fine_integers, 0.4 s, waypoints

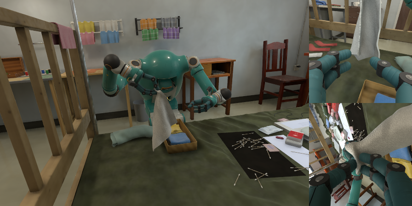R 654 -197 387, 10 78 -62, -30 -57 -76, 2, tips 0 -13 146, 12 6 147, -12 5 147. L 638 10 262, 24 -96 -13, -97 -25 1, 30, tips 0 24 145, 12 -23 146, -12 -23 146. Base. Camera 1448 -365 597, -93 19 -32, 22 97 -6
65376,-19655,38695,-22054,3921,557,168,0,-1325,14614,1151,597,14702,-1152,509,14690,63828,999,26182,15003,-11536,13065,2989,0,2397,14543,1151,-2300,14635,-1152,-2304,14630,0,0,0

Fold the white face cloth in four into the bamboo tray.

64195,-19408,38891,-22221,2871,1053,0,0,84,14057,1152,-496,14257,-1151,-391,14324,63263,-1896,24541,14415,-11158,13199,3020,0,2427,14551,1151,-2336,14644,-1151,-2339,14639,-1,1,0
